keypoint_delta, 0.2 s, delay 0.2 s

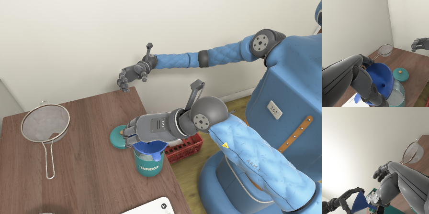R -77 496 555, 28 -26 -92, -96 0 -29, 50, tips 17 14 123, 27 80 124, 6 81 124, -16 80 121. L -13 470 310, -6 95 30, 100 5 3, 96, tips 17 14 121, 29 -109 122, 6 -104 125, -17 -102 121. Camera 1491, 3 76 66, 100 -4 0

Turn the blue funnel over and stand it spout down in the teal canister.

R500500500496500499504500501t500500500i500501500m500500500r500500500 L495529523503501481516508486t500491502i499511503m500509501r500500500
